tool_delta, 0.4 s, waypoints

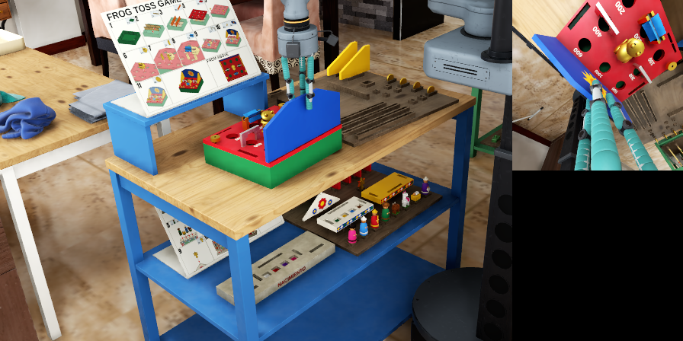R 70 625 1565, 1 100 1, -72 0 70, 34. Base. Camera 816, -4 46 89, 100 8 0

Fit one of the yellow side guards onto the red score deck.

R493503461500499502500
